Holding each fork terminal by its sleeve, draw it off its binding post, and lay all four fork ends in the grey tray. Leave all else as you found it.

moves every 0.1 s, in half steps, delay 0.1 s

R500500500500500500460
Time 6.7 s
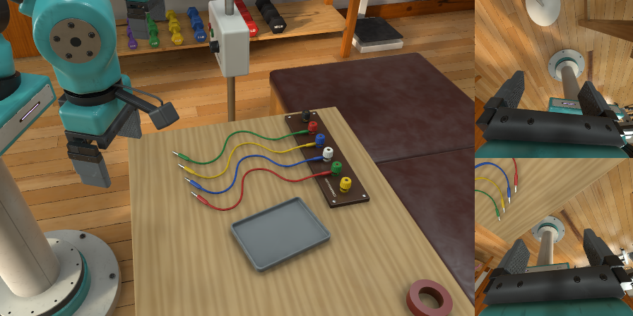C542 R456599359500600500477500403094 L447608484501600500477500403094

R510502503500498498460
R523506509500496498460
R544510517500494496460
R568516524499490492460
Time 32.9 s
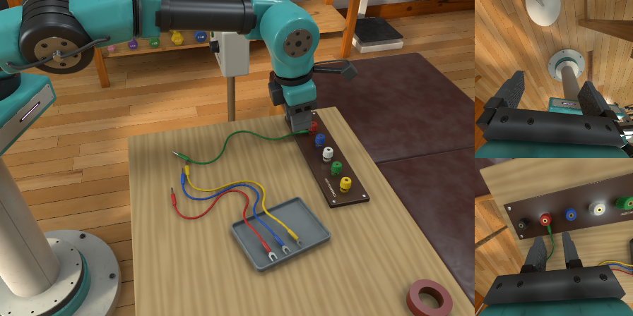C542 R531627416518598504521500402030 L447608484501600500477500403094

hold
hold
hold
R502514500500502500500
R502530500500504502492
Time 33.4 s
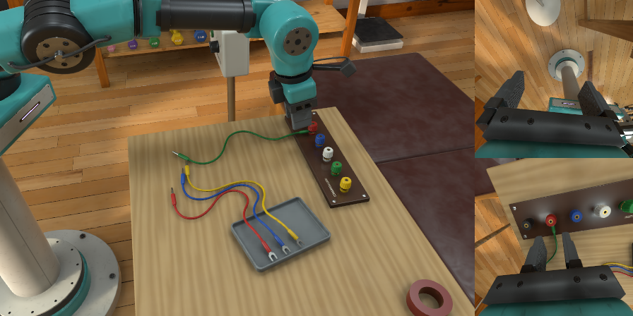C542 R531627418519598504522500403030 L447608484501600500477500403094

R500538500
R500534500
R500524500
R500516502
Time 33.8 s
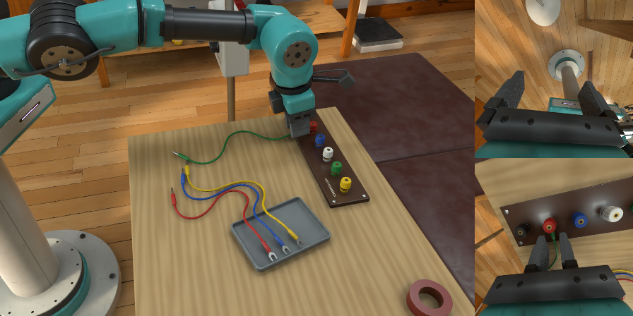C542 R531633418518598504521500402022 L447608484501600500477500403094

hold
hold
R500500498500500500478
hold
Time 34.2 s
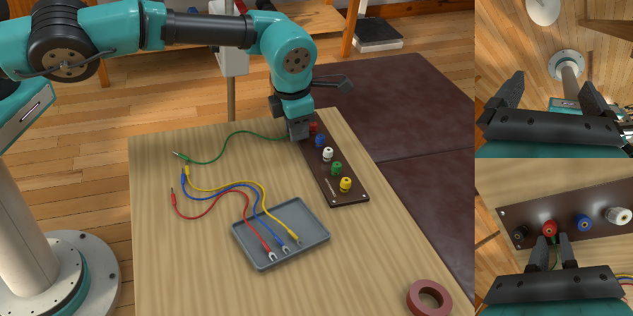C542 R531636418518598504521500402022 L447608484501600500477500403094

hold
hold
hold
hold
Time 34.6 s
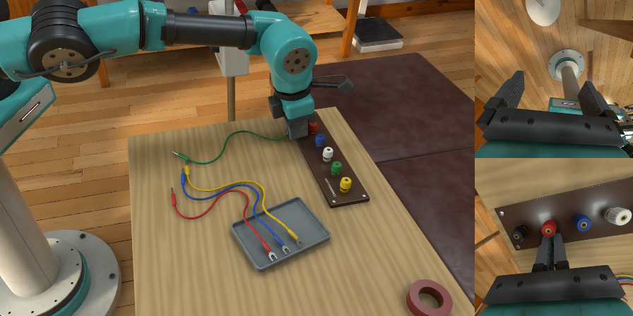C542 R531636418518598504521500402006 L447608484501600500477500403094

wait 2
R494500499
R484500496
R474500495
R471496493
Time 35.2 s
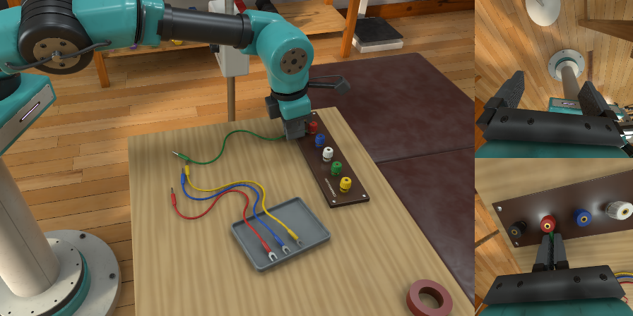C542 R530636418518598504521500402006 L447608484501600500477500403094

R471478493
R477460487500504500500
R488452462500516502500
R499456436500526504500
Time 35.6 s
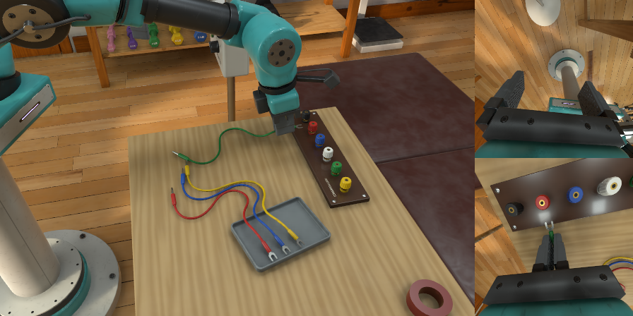C542 R523630415518598503518500402006 L447608484501600500477500403094

R505466420500532504500
R506478416500534502500
R506490414500536502500
R506498416502536502500
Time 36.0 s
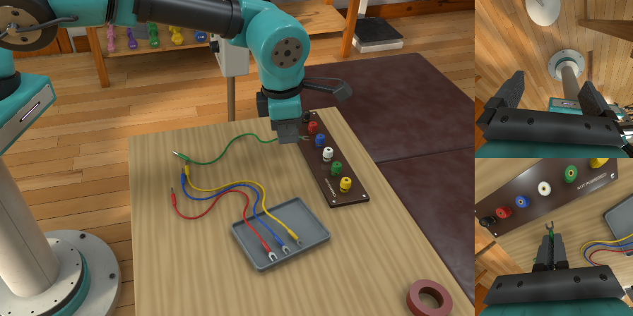C542 R524624397516599499493500400006 L447608484501600500477500403094

R506506416502536502500
R504510416500534504500
R504512416500534504500
R506510414500536502500
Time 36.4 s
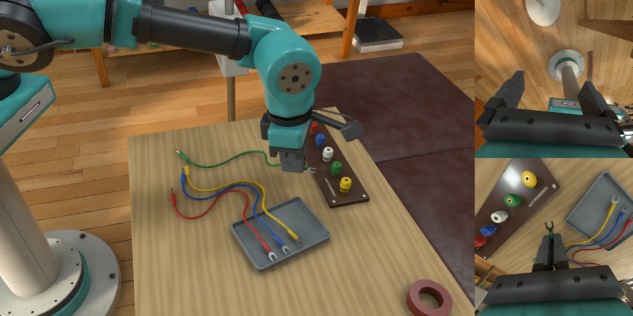C542 R525625378513599496467500406006 L447608484501600500477500403094

R505508422500532502500
R504508430500530502500
R502506448500522502500
R502504466500514502500
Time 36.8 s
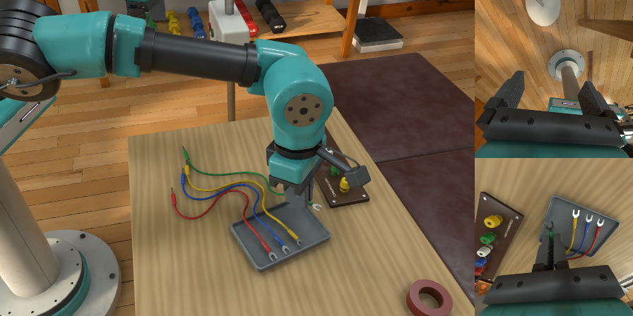C542 R525627362510599494445500416006 L447608484501600500477500403094

R502502486
hold
hold
hold
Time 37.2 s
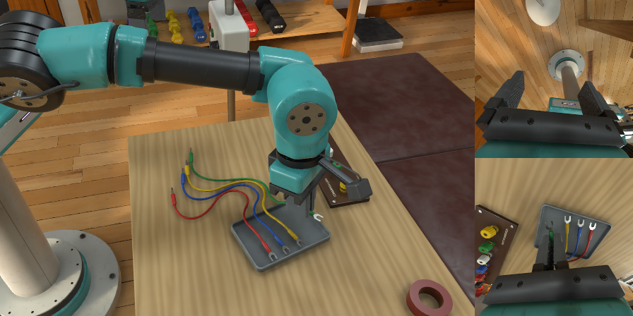C542 R525627359509599493442500419006 L447608484501600500477500403094

hold
hold
hold
hold
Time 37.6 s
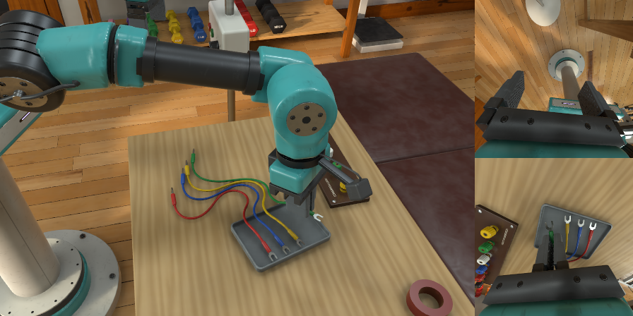C542 R525627359509599493442500419006 L447608484501600500477500403094

R500516498
R500530498500502500500
R498538498
R498534500
